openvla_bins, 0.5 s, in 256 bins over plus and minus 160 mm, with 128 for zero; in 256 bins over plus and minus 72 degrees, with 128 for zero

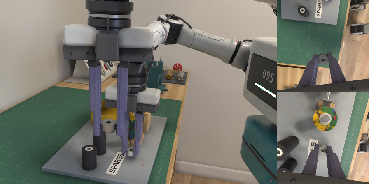R -19 149 674, -4 95 31, 98 10 -20, 21. L -50 59 436, -4 95 31, 100 3 4, 26. Camera 393, 4 -95 -31

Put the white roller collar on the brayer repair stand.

128 136 131 128 128 128 94 128 128 128 128 128 128 32
